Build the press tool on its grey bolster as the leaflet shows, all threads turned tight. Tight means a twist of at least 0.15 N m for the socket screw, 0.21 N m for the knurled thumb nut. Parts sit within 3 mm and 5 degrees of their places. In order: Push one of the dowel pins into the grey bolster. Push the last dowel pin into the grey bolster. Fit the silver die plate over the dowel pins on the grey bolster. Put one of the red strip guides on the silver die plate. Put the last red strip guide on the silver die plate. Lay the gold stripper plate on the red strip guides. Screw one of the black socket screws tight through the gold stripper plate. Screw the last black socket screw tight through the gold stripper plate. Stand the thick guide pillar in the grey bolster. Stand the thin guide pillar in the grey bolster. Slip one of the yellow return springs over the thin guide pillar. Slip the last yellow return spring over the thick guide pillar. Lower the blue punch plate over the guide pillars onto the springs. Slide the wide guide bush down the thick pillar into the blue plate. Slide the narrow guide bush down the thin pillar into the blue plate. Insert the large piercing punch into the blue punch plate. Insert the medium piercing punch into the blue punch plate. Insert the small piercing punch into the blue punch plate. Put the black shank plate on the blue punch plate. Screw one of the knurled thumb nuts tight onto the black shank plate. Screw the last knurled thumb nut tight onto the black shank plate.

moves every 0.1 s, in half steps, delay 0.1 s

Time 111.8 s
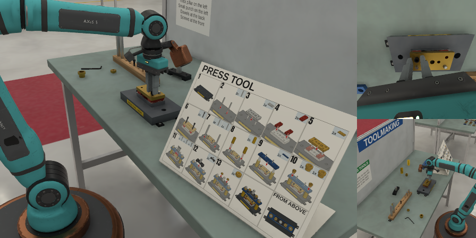C529 R483619511500600500422500563020

R499498498502356499500
R499498498500356500500
R498498498500354500500
R498498500500354500500
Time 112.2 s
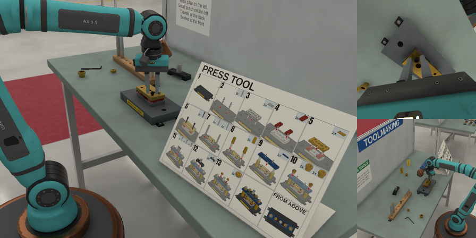C529 R483619511500600500401500488020

R498498500500354500500
R498498499500356500500
R498498499500356500500
R499498499499356501500
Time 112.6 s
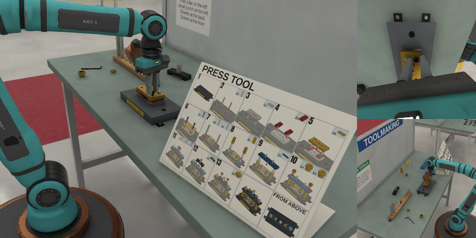C529 R483619512500600500440500420020

R499498498498356501480
R499500498500384500500
R500500498500428500500
R500500498500494500500
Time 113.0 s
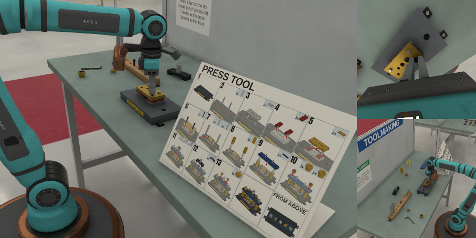C529 R483619512500600500509500400011

R500500498500560502500
R498500498500608500500
R500500498500634500500
R500500498500642500500
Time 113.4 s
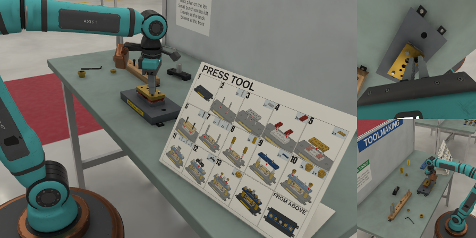C529 R483619512500600500479500402011

R499500498500644500500
R499500498500646500500
R499500498500646500500
R500500497500644500500
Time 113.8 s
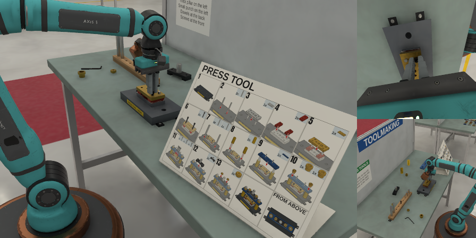C529 R483619512500600500415500447011

R499500497500644500500
R499500498500644500500
R500500498500646500500
R500500498500646500500
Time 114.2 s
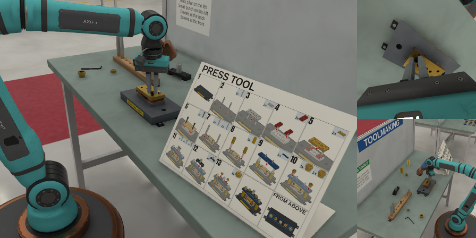C529 R483619512500600501403499524011

R499500498500644500500
R499500498497644499500
R499500499497644500500
R500500497498646499500
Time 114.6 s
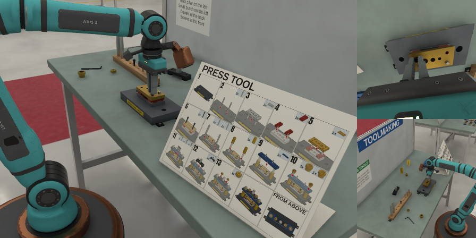C529 R483619512500600501450499587011

R499500497500646500500
R498500498500644500500
R500500498500644500500
R500500498498644500500
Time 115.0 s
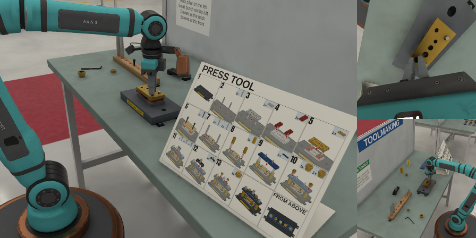C529 R483619512500600501528499596011

R499500498498644501500
R499500498500644500500
R499500499500646500500
R499500497500646500500
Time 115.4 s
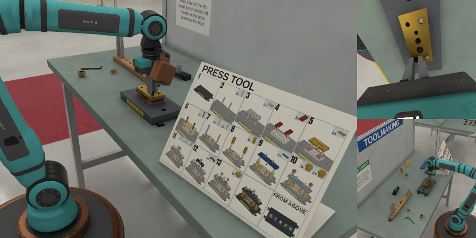C529 R483619512500600500588500547011

R499500497500646500500
R498500498500644500500
R500500498500644500500
R500500498500644502500
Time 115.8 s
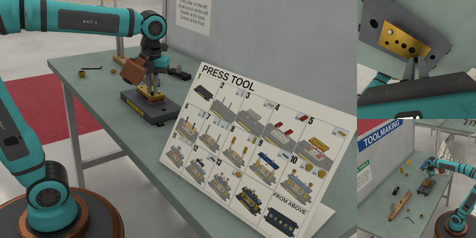C529 R483619512500600500595499469011

R499500498500632500500
R499500498500592500500
hold
hold
